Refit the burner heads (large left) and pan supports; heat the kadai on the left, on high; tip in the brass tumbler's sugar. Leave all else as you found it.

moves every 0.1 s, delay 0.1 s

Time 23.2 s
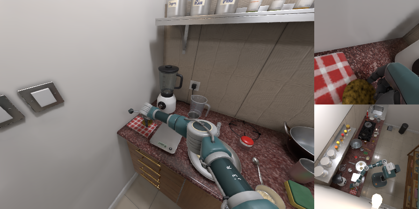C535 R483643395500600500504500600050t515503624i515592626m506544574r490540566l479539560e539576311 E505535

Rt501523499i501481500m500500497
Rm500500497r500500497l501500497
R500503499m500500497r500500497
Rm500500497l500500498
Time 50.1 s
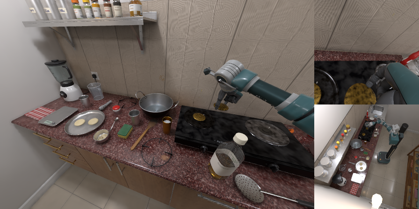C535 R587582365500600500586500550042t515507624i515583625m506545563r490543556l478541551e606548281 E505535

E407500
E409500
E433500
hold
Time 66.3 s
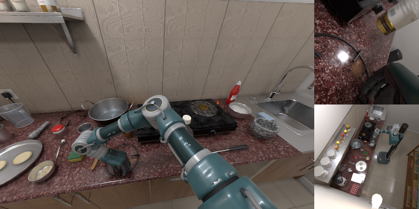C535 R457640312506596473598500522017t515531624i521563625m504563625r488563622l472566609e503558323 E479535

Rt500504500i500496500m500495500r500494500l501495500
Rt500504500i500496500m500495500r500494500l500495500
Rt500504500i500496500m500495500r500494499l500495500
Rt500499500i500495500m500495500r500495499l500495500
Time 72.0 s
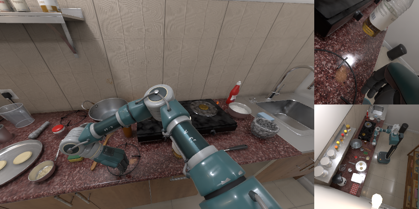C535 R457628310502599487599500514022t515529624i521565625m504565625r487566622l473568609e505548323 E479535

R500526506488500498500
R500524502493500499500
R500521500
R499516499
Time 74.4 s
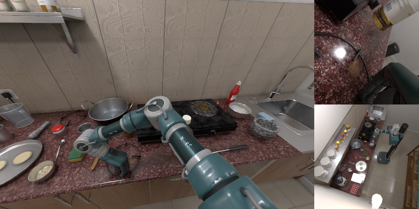C535 R457640311504596473599500514003t515537625i521554626m504556625r487554622l472558609e504559323 E479535

Rt500505498i500495498m500499499r500494499l500492500
Rt501513495i499492496m500499498
Rt502521492i499489495m500497497
Rt502521492i499488495
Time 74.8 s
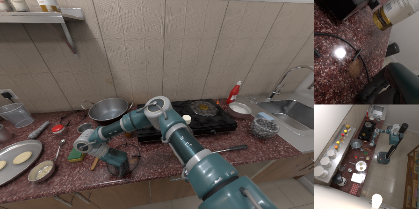C535 R457640311504596473599500514000t515538624i521553626m504553624r487548621l472550610e504559323 E479535

Rt502519493r501497499
Ri498487495
hold
hold
R500496499
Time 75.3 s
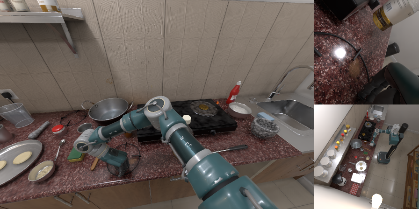C535 R457640311504596473599500514000t516539624i522553626m504553624r487548622l472550609e504559323 E479535

R500492499
R500483499
R500476499e503484501
R500474499e501481500
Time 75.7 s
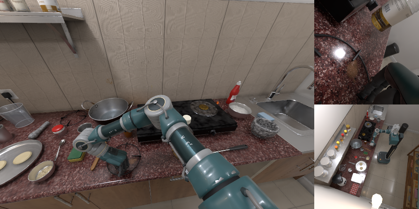C535 R457637311504596473599500514000t516539624i522554626m504553624r488547621l472550609e505558324 E479535

R500479499t501518493i498485494e502486500
R500488498
hold
R500499499
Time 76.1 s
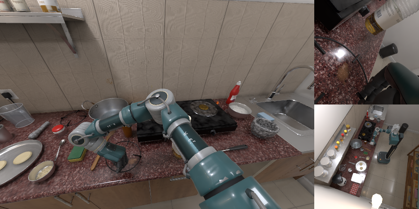C535 R457629311504596473599500514000t516540624i520554626m503553624r488546621l472550609e506552324 E479535

hold
hold
R500485500501499499500t500517493
R499469501502497499500e497475496
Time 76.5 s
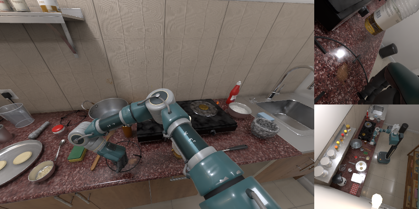C535 R457629311504596472599500514000t516540624i520555626m503553624r488546621l472550609e506552324 E479535

R498454503503496498500e497459492
R499450504504495497500e495451487
R503449509504495497500e499456488
R508452515504495497500e505458488
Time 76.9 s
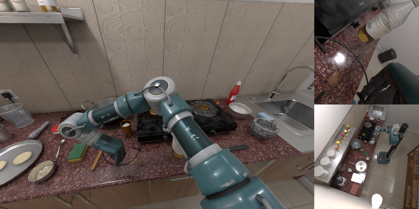C535 R457614313507597476598497518000t516540624i520555626m503553624r488546620l472550609e505538321 E479535

R517460525503496498500e512463491
R524469534503497498500e519474497
R529481540502497498500t499517493i500484493r500501500e525488504
R532490543e526496507
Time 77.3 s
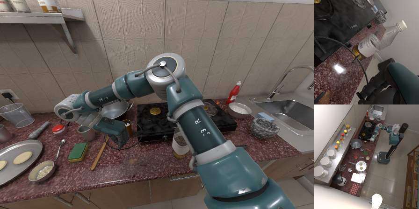C535 R463597323512597480597493524000t516540624i520554626m503553624r488546621l472550609e510524318 E479535

R533495543502498499500
R533495543503498499500i497486494
R532495542503497499500
R533495542
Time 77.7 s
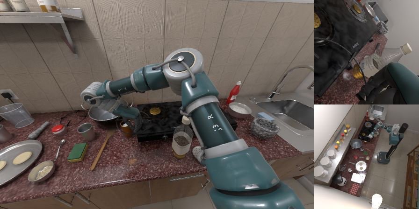C535 R476594340514597482596491526000t515539624i523553626m503553624r488548621l472550609e520522320 E479535

R533496542502498499500
R534496542503498498500
R536496540503498498500
R538496537503498498500e520500502
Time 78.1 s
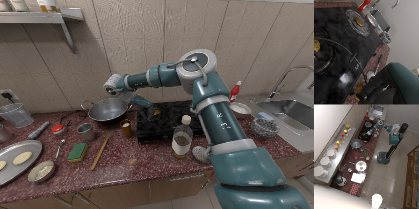C535 R490593358516597484595489529000t515539624i521553626m503553624r488548621l472550609e529523322 E479535

R541497534502498499500e522500501
R543497531502498499500e523501501
R546498529e529506502
R547498526e530507502
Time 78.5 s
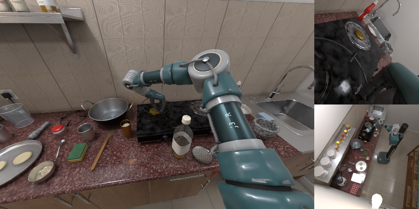C535 R507592372518597486594487531000t515539624i521553626m503553624r488548621l472550609e538523323 E479535

R549499522
R550499519
R552499515
R553500513
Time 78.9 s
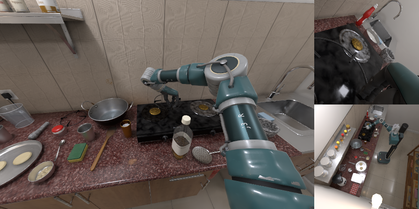C535 R529592383518597486594487531000t515539624i521553626m503553624r488548621l472550609e554526322 E479535

R553500512
R553500512502499500500e533511494
R553500512e533515494
R553500512e531518495
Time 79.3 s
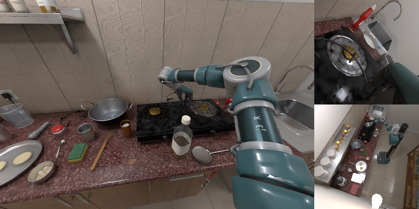C535 R548593388518597486594487531000t515539624i521553626m503553624r488548621l472550609e564528320 E479535

R553501512e526516495
R553502511e523516495
R552507511t501517493r501498499e521519495
R551513510e519523497
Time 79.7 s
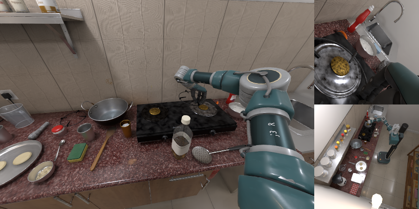C535 R569594393518597486594487532000t515539624i521553626m503553624r488548621l472550609e575534317 E479535

R546524508e515524498
R540530506501500499500e512526499
R528528503e507522501
R518520501
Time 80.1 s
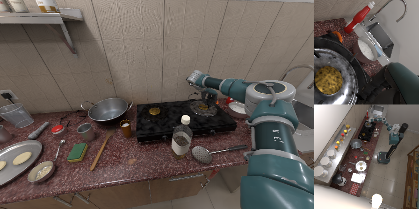C535 R588602397518597486594487532000t515539624i521553626m503553624r488548621l472550609e582543316 E479535

R507510500
hold
hold
hold
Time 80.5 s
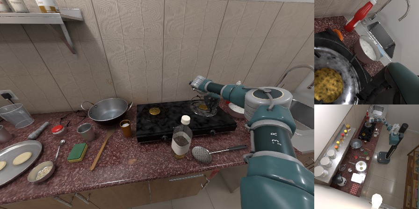C535 R593608398518597487594487532000t515539624i521553626m503553624r488548621l472550609e583546316 E479535

hold
hold
hold
R499497497
hold
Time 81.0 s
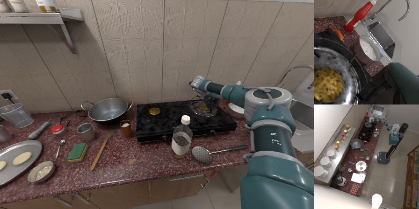C535 R593608398518597487594487532000t515539624i521553626m503553624r488548621l472550609e583546316 E479535

hold
hold
R502507499500503499500
R504515499499506499500
R504521499499505499500
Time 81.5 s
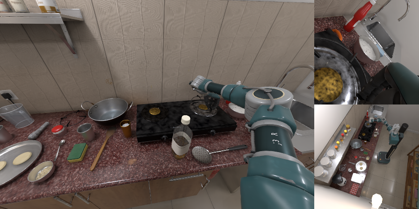C535 R593609397519597486594486531000t515539624i521553626m503553624r488548621l472550609e583546316 E479535

R501520499
R500515498
R499510498500500500500t501513496i499489496m501497499r500499499
R499504498t500504499i500496499m500499500r500499500
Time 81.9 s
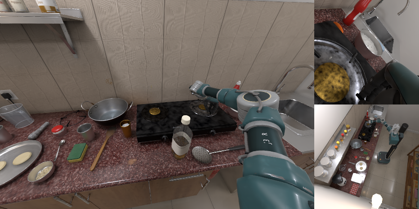C535 R595617397519597484595486527000t515539624i521553626m503553624r488548621l472550609e580550318 E479535

Rt500499500i500501500m500501500r500501500l500501500
R500500498r500502501l500502500
Rt500499500i499502500m500502500r500503500l500503500
Rt500498500i500502500m500503500r500504501l500503500
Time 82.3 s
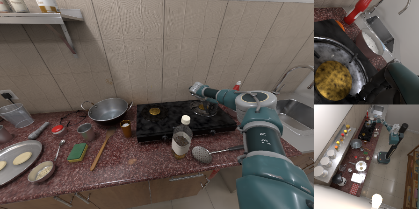C535 R595618397519597484595486527002t516537624i522555626m504554624r488548620l472550609e580551319 E479535

Rt500494499i500509500m500506500r500508501l500507500
Rt500492500i500510499m500509501r499521502l501512500
Rr500518501l500512500
Rr500509500l500507500
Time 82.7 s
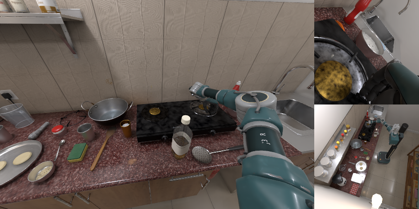C535 R595619397519597484595486527014t516532624i522562626m504561625r488558621l473558609e580551318 E479535

Ri500501500m500502500r500500499l500505500
Rr499498500
hold
Rt499500500
hold
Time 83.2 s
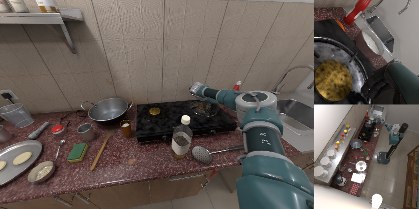C535 R595619397519597484595486527022t515529624i521566625m504565625r487566622l473568609e580551318 E479535

hold
R499490498
R499480498
R499471498
R499470498
R499475498
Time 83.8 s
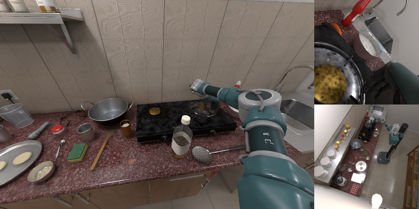C535 R595611397519597484595486527022t515529624i521566625m504565625r487566622l473568609e581547317 E479535

R500482498
R500490498
hold
hold
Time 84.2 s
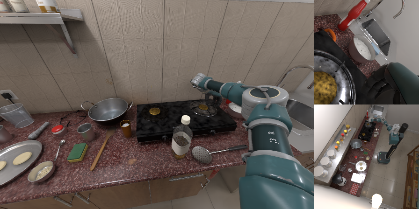C535 R595605397519597484595486527022t515529624i521566625m504565625r487566622l473568609e581546317 E479535

hold
R494485498
R488472497500499500500
R480466496501494501500
R475473494501489502500
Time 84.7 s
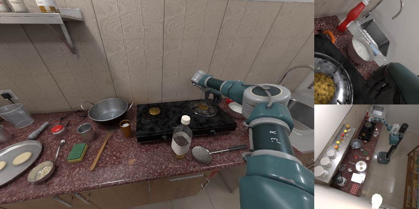C535 R593600397519597484595486527022t515529624i521566625m504565625r487566622l473568609e581543316 E479535

R471481494501484504500
R468487495500482505500
R466491495500480505500
R464492495500480505500
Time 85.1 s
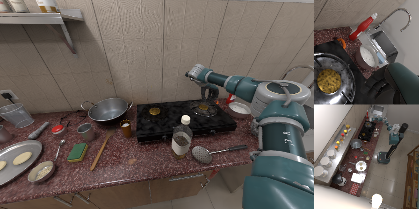C535 R582592396517598488589490545022t515529624i521566625m504565625r487566622l473568609e585540313 E479535

R464492495501480505500
R465492495501481505500
R466492495501481505500e505496495
R467493495501482505500
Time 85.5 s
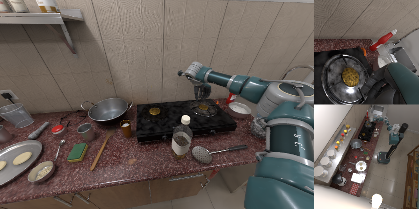C535 R566589395512599493572496570022t515529624i521566625m504565625r487566622l473568609e589538310 E479535

R473494495500485504500
R480495496500489503500
R490497498500494502500
hold
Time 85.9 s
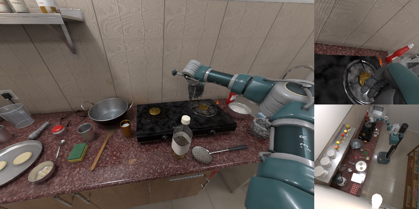C535 R556587394508600495557500582022t515529624i521566625m504565625r487566622l473568609e590538309 E479535

R499499498
R499499498
hold
B501502501
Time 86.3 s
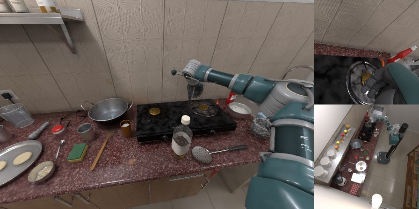C535 R556587394507600495557500582022t515529624i521566625m504565625r487566622l473568609e590538309 E479535

B503507502
B507516505
B510525509
B514533512
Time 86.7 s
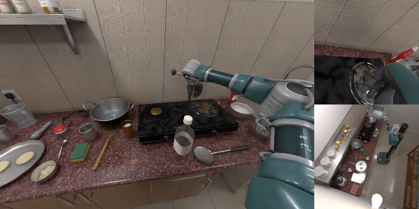C535 R555587394507600495557500582022t515529624i521566625m504565625r487566622l473568609e588538309 E479535

B517540515
B520547517
B522554519
B524559521
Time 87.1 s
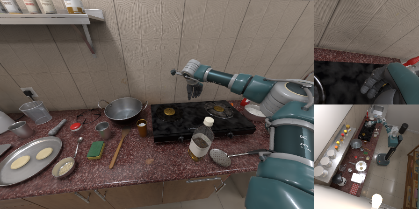C535 R555587394507600495557500582022t515529624i521566625m504565625r487566622l473568609e589538309 E479535

B526563523
B527567524
B528569525
B529570525
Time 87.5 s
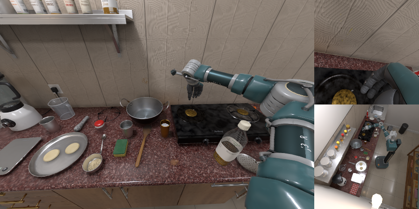C535 R555587394507600495557500582022t515529624i521566625m504565625r487566622l473568609e594538308 E479535

B529570526
B529570525
B528568524
B526565523
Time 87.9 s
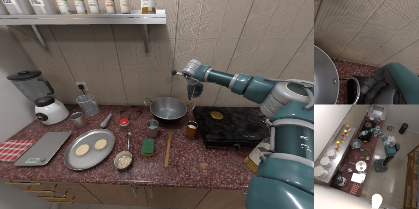C535 R556587394507600495557500582022t515529624i521566625m504565625r487566622l473568609e595538308 E479535

B524561522
B523556520
B521549518
B518543516
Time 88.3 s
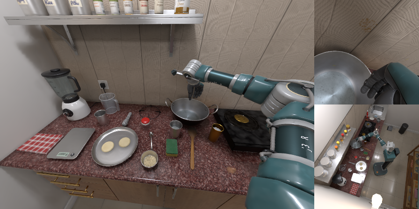C535 R556587394507600495557500582022t515529624i521566625m504565625r487566622l473568609e591538309 E479535

B515536513
B512528510
B509519507
B505511504
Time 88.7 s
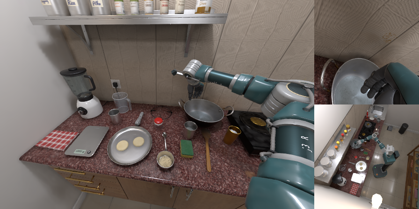C535 R557587394507600495557500582022t515529624i521566625m504565625r487566622l473568609e593538308 E479535

hold
hold
hold
hold
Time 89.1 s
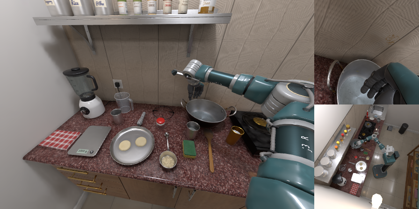C535 R556587394507600495557500582022t515529624i521566625m504565625r487566622l473568609e590538309 E479535

hold
hold
hold
hold
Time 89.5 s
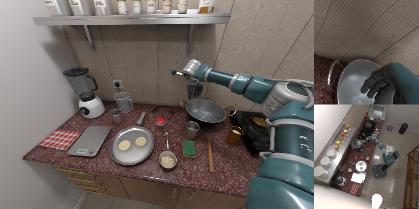C535 R556587394507600495557500582022t515529624i521566625m504565625r487566622l473568609e590538309 E479535

E499500
E484500
E456500
E425500
E407500
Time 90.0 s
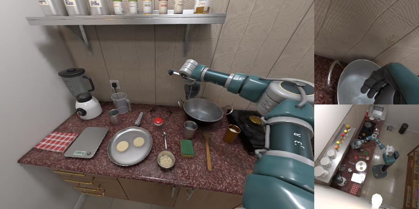C535 R542587398507600496550500587022t515529624i521566625m504565625r487566622l473568609e583538316 E474535

E413500
E440500
hold
hold
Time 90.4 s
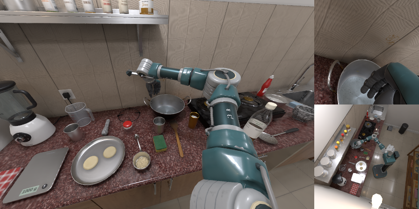C535 R488587403508600498521500598022t515529624i521566625m504565625r487566622l473568609e553538337 E456535

hold
hold
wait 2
R486504503500495500500
R471509509500490500500
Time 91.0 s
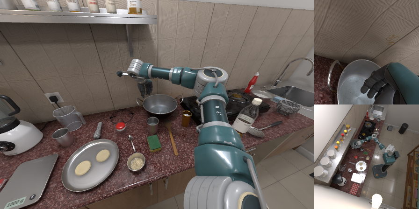C535 R481587402509600498516500599022t515529624i521566625m504565625r487566622l473568609e548538339 E454535

R457515515501486500500
R451517519501484500500
R450522519501482500500
R453526519501482500500
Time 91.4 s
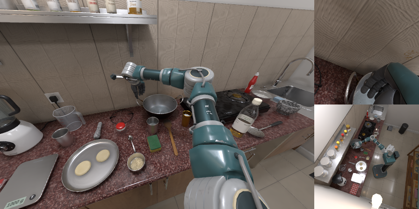C535 R466592408509600500499501600022t515529624i521566625m504565625r487566622l473568609e536539342 E454535

R461535517502485501500
R470544516502489501500
R481551513501492501500
R489550510501495500500
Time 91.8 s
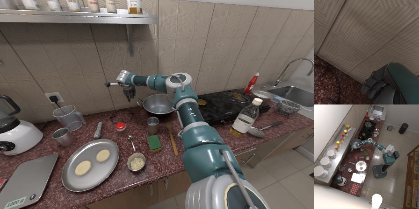C535 R450606416509600502478500598022t515529624i521566625m504565625r487566622l473568609e521546343 E454535

R495541507501497500500
R498529504501498500500
R500514501
R500504499
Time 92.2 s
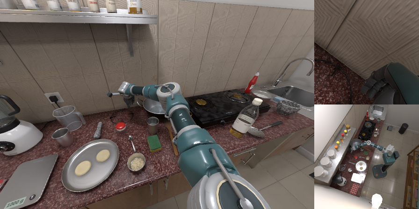C535 R447624419509600502473500596022t515529624i521566625m504565625r487566622l473568609e514555343 E454535

R500499498
hold
hold
R499507497501498496500
R498516495503496492500
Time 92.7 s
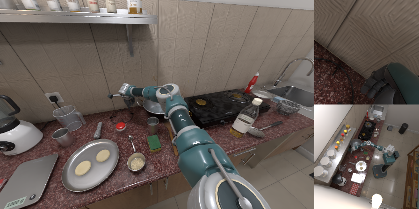C535 R447625420509600503472500596022t515529624i521566625m504565625r487566622l473568609e514556343 E454535

R497523493504494489500
R497525494505494488500
R498526495504496491500
R499524496502498495500
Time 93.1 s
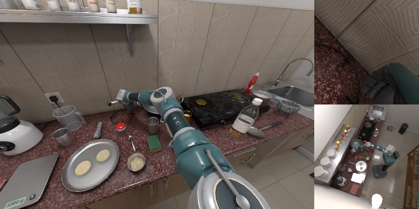C535 R446636418524597509465500594022t515529624i521566625m504565625r487566622l473568609e507561342 E454535

R500519497
R500514498
R500510498
R500508498
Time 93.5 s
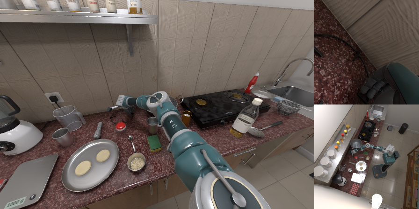C535 R446642418525596510464500593022t515529624i521566625m504565625r487566622l473568609e505564341 E454535

R501505498
hold
hold
R501500498
R501496497
